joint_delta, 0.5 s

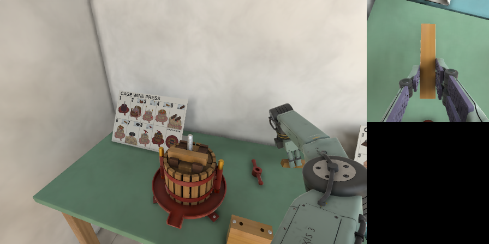R joints 36 102 -111 49 -94 82 89, 919 -258 94, 11 -43 -90, -97 -24 0, 25. Torso joints 612. Base. Camera 242 27 616, 82 26 -51, 30 -95 0

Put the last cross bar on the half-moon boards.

R595565573747510407306475
